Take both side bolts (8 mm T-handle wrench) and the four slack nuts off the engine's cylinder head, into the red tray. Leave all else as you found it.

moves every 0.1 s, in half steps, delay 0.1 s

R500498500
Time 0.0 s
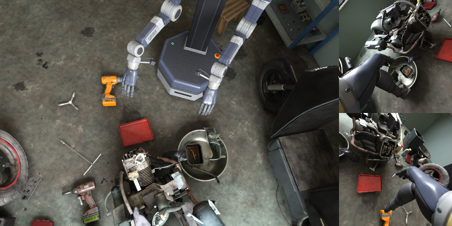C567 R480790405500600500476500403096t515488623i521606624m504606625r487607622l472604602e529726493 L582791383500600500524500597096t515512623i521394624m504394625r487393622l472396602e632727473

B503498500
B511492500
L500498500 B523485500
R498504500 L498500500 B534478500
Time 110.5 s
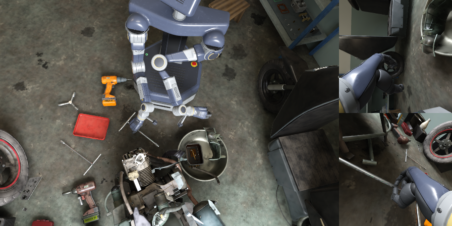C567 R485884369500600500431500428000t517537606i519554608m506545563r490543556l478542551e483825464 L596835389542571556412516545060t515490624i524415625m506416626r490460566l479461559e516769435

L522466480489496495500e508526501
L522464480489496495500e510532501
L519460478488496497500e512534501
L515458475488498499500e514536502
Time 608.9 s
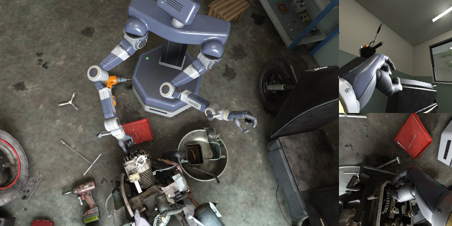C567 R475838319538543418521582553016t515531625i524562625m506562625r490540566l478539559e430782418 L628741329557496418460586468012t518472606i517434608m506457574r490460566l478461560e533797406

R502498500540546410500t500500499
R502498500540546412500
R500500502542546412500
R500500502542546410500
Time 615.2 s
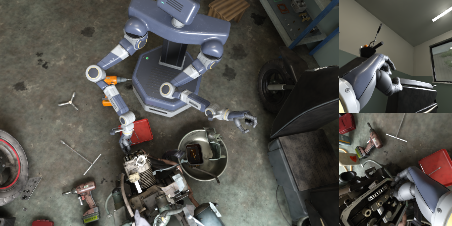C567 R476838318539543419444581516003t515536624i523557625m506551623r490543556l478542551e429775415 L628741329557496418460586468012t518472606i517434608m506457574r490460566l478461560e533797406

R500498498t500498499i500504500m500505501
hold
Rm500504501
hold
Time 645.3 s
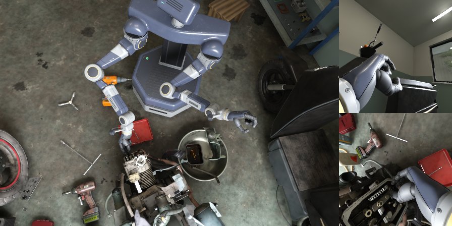C567 R476838318540543419445582516015t515532624i524562625m506562625r490542559l479539555e428770413 L628741329557496418460586468012t518472606i517434608m506457574r490460566l478461560e533797406

R498498504520522460500r500500504l500501503
R498498504531534435500r500500502l500501503e498532518
R500498500537542418500r500500502
R500498500540546412500
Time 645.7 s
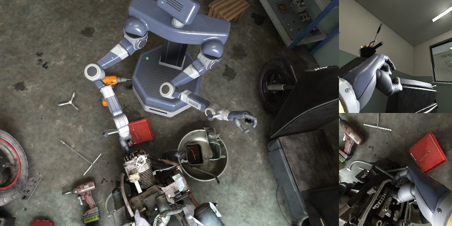C567 R475838319539543419483590540016t515532624i524562625m506562625r490541564l478539559e428773415 L628741329557496418460586468012t518472606i517434608m506457574r490460566l478461560e533797406

R500498500542546412500r500500501
R500500502542546410500
R500500502542546410500
R502500500542546410500
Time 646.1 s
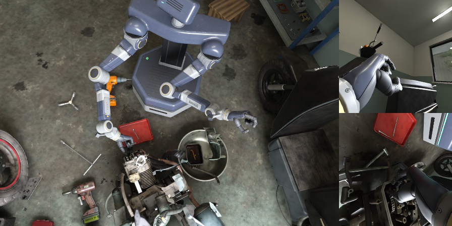C567 R475838319539543418556560558016t515532624i524562625m506562625r490541566l478539560e431784418 L628741329557496418460586468012t518472606i517434608m506457574r490460566l478461560e533797406

R502498500542546412500
R500500502542548412500
R502500502542548412500
R502500502540546412500
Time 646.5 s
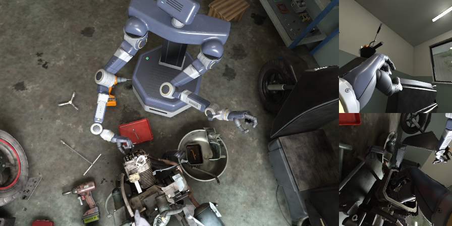C567 R475838319538544419592490538016t515532624i524562625m506562625r490541566l478539560e438794420 L628741329557496418460586468012t518472606i517434608m506457574r490460566l478461560e533797406

R502498500540546412500
R502500500542548412500
R502500502542548412500
R500498502540548412500
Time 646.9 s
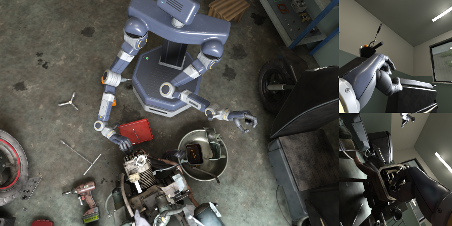C567 R475838319539544419568427493016t515532624i524562625m506562625r490541566l478539560e445806428 L628741329557496418460586468012t518472606i517434608m506457574r490460566l478461560e533797406

R502498502540546412500
R502498502542546412500
R502498502542546414500
R502498502534540429500
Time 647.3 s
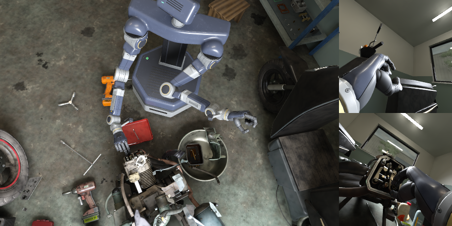C567 R475838319539544419501412453016t515532624i524562625m506562625r490541566l478539560e457818442 L628741329557496418460586468012t518472606i517434608m506457574r490460566l478461560e533797406

R504498500524528448500
R504498498513516471500
R502498498t500504500i500497500m500496500
R502498498t500505500i500496500m500495500
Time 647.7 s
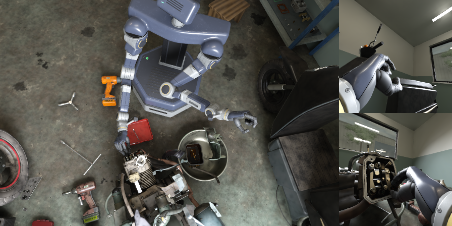C567 R476838319539543419464426443015t515532624i524562625m506562625r490541566l478539560e466822450 L628741329557496418460586468012t518472606i517434608m506457574r490460566l478461560e533797406

Ri500496500m500495500
Rt500504500i500496500m500495500
Rt500499500i500501500m500495500
Rt501504499i499499500m500498499
Rt501511496i499496498m500497497r500500498l501500498
Rt501510497i499496499r500500497
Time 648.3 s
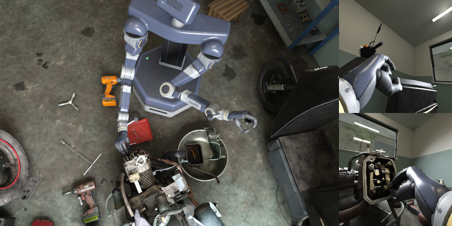C567 R475838318539543419464426443007t515535625i524559625m506555626r490541566l478539560e467822449 L628741329557496418460586468012t518472606i517434608m506457574r490460566l478461560e533797406

Rt501510497i499495499m500497499r500500497l501500497
Rt501511497i499495499m500496499r500500497
Rt501512496i499494498m500495498r500500497l501500497
Rt501514496i499493498m500494498r500500497
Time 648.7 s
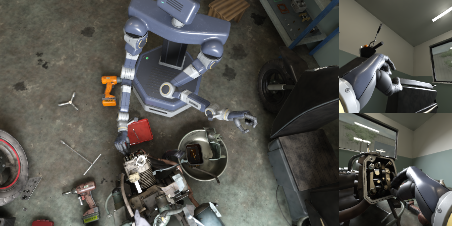C567 R475838319539543419464426443005t515537624i524558626m506555625r490541562l479539557e467822450 L628741329557496418460586468012t518472606i517434608m506457574r490460566l478461560e533797406

Rt501515495r500501497l500500498
R502498500497496506500t501516494i498493497m499493497r500501497l500500498
R500498500484482534500t501517494i498492497l500501498
R500498498469466565500t501517493r500501498l500501498
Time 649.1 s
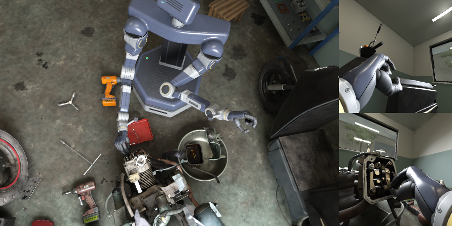C567 R475838319539543419466425444004t515537624i524557625m506555625r490541558l479539554e466822449 L628741329557496418460586468012t518472606i517434608m506457574r490460566l478461560e533797406

R500498498461456580500
R500500500461454584500
R500500500461456584500r499501499l500501499
R500498500461456582500
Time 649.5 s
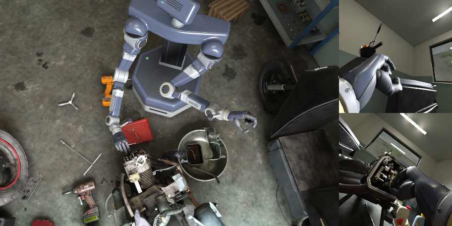C567 R475838318539543418526410465003t516538624i524557625m505554625r490542557l478540552e454816439 L628741329557496418460586468012t518472606i517434608m506457574r490460566l478461560e533797406

R500498500461456582500t499516494l500501499
R502498500461456584500
R502500500463456584500
R502500500463456582500
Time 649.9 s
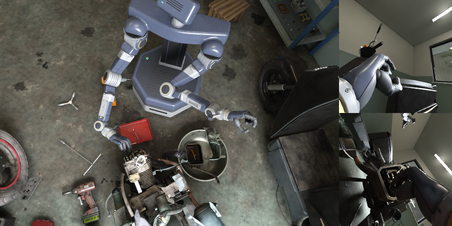C567 R475838318538542418580441507003t516538624i524557625m505554625r489543556l478542551e445805426 L628741329557496418460586468012t518472606i517434608m506457574r490460566l478461560e533797406

R502500500463456580500
R502500500463458582500
R502500500463458582500t498516494
R500502500463458582500
